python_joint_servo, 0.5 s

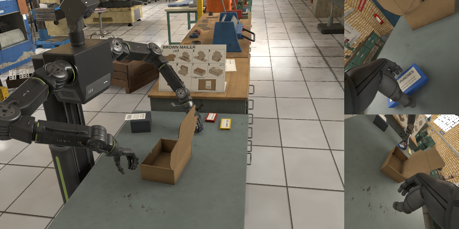R joints 51 83 -76 119 97 -38 -55, 399 -275 172, 16 -5 -99, 25 97 0, 25, tips 12 20 105, 18 58 105, 3 58 105, -11 58 102, -23 60 92. L joints 37 73 -82 90 105 -13 -43, 422 375 17, 0 0 -100, -82 57 0, 74, tips 12 4 105, 17 -82 105, 3 -83 105, -11 -83 102, -23 -83 88. Torso joints 829. Base. Camera 1020 -1177 900, -38 82 -43, 92 39 -6
right.servo_j([0.893, 1.450, -1.331, 2.083, 1.697, -0.659, -0.955])
right.gripper.move(0.025)
right.move_thumb(0.012, 0.020, 0.105)
right.move_index(0.018, 0.058, 0.105)
right.move_middle(0.003, 0.058, 0.105)
right.move_ring(-0.011, 0.058, 0.102)
right.move_little(-0.023, 0.060, 0.092)
left.servo_j([0.640, 1.273, -1.426, 1.565, 1.835, -0.230, -0.743])
left.gripper.move(0.074)
left.move_thumb(0.012, 0.004, 0.105)
left.move_index(0.017, -0.082, 0.105)
left.move_middle(0.003, -0.083, 0.105)
left.move_ring(-0.011, -0.083, 0.102)
left.move_little(-0.023, -0.083, 0.088)
torso.move(0.829)
base.move(0.000, 0.000, 0.000)

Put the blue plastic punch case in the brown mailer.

right.move_thumb(0.013, 0.020, 0.105)
right.move_middle(0.003, 0.059, 0.105)
right.move_little(-0.023, 0.059, 0.092)
left.servo_j([0.635, 1.264, -1.424, 1.554, 1.836, -0.225, -0.749])
left.gripper.move(0.072)
left.move_thumb(0.013, 0.002, 0.105)
left.move_index(0.017, -0.080, 0.105)
left.move_middle(0.003, -0.081, 0.105)
left.move_ring(-0.011, -0.081, 0.102)
left.move_little(-0.023, -0.081, 0.089)
